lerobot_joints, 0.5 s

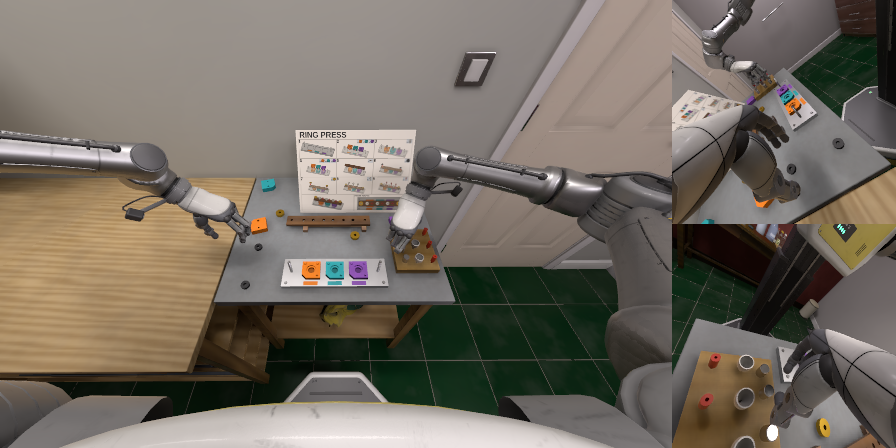R joints 62 56 -66 105 116 -84 -92, 511 -190 67, 1 3 -100, -86 52 1, 19, tips 16 26 122, 18 74 124, 7 47 80, -11 43 72. L joints 94 83 -111 120 133 -37 -66, 497 290 122, 0 0 -100, 0 100 0, 61, tips 12 -12 134, 26 -90 135, 7 -89 135, -11 -44 71. Torso joints 712. Base. Head 0 50. Camera 133 0 607, 64 0 -77, 0 -100 0
{"right_j1.pos": 61.9, "right_j2.pos": 55.8, "right_j3.pos": -65.9, "right_j4.pos": 105.5, "right_j5.pos": 116.2, "right_j6.pos": -83.9, "right_j7.pos": -92.2, "right_grip.pos": 18, "right_thumb_x.pos": 15.6, "right_thumb_y.pos": 25.8, "right_thumb_z.pos": 122.1, "right_index_x.pos": 17.6, "right_index_y.pos": 74.2, "right_index_z.pos": 123.9, "right_middle_x.pos": 6.8, "right_middle_y.pos": 47.1, "right_middle_z.pos": 80.1, "right_ring_x.pos": -11.0, "right_ring_y.pos": 43.0, "right_ring_z.pos": 71.6, "left_j1.pos": 94.2, "left_j2.pos": 83.1, "left_j3.pos": -111.1, "left_j4.pos": 120.3, "left_j5.pos": 133.0, "left_j6.pos": -36.7, "left_j7.pos": -66.4, "left_grip.pos": 59, "left_thumb_x.pos": 12.2, "left_thumb_y.pos": -12.0, "left_thumb_z.pos": 134.1, "left_index_x.pos": 25.9, "left_index_y.pos": -89.6, "left_index_z.pos": 135.3, "left_middle_x.pos": 7.0, "left_middle_y.pos": -89.4, "left_middle_z.pos": 135.0, "left_ring_x.pos": -10.6, "left_ring_y.pos": -43.9, "left_ring_z.pos": 71.0, "t1.pos": 712.2, "forward.pos": 0.0, "left.pos": 0.0, "turn_left.pos": 0.0, "pan.pos": -0.1, "tilt.pos": 49.8}

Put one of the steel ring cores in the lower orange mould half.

{"right_j1.pos": 60.7, "right_j2.pos": 56.0, "right_j3.pos": -66.4, "right_j4.pos": 104.0, "right_j5.pos": 115.3, "right_j6.pos": -82.8, "right_j7.pos": -90.3, "right_grip.pos": 10, "right_thumb_x.pos": 16.6, "right_thumb_y.pos": 30.3, "right_thumb_z.pos": 121.6, "right_index_x.pos": 18.3, "right_index_y.pos": 70.0, "right_index_z.pos": 122.9, "right_middle_x.pos": 6.8, "right_middle_y.pos": 47.1, "right_middle_z.pos": 79.1, "right_ring_x.pos": -11.0, "right_ring_y.pos": 43.4, "right_ring_z.pos": 71.2, "left_j1.pos": 94.3, "left_j2.pos": 83.1, "left_j3.pos": -111.1, "left_j4.pos": 120.3, "left_j5.pos": 133.0, "left_j6.pos": -36.7, "left_j7.pos": -66.3, "left_grip.pos": 59, "left_thumb_x.pos": 12.1, "left_thumb_y.pos": -12.1, "left_thumb_z.pos": 134.1, "left_index_x.pos": 25.8, "left_index_y.pos": -89.8, "left_index_z.pos": 135.3, "left_middle_x.pos": 6.9, "left_middle_y.pos": -89.8, "left_middle_z.pos": 135.0, "left_ring_x.pos": -10.7, "left_ring_y.pos": -43.9, "left_ring_z.pos": 71.1, "t1.pos": 712.3, "forward.pos": -0.1, "left.pos": 0.1, "turn_left.pos": 0.0, "pan.pos": -0.1, "tilt.pos": 49.8}
